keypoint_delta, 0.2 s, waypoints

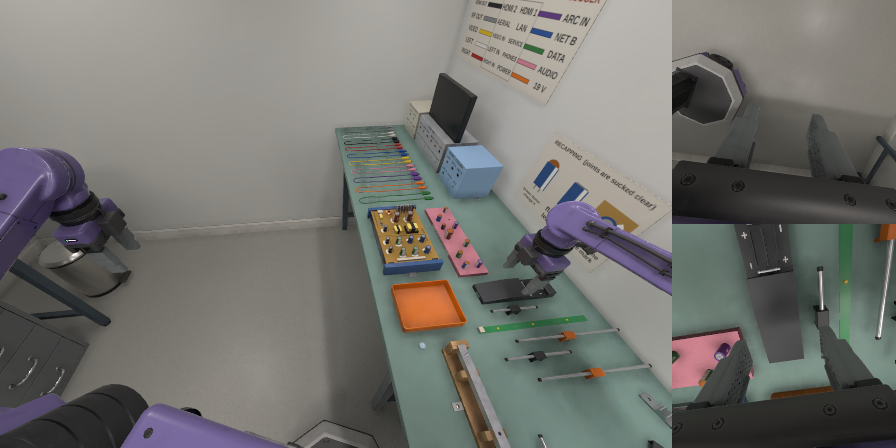R 488 571 361, -1 100 -1, 13 -1 -99, 70. L -455 429 323, 0 100 0, -10 0 100, 50. Base. Head 14 46. Camera 1521, 0 72 70, 100 0 0

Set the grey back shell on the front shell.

R527538500502500502502501502 L500500500 B500500500
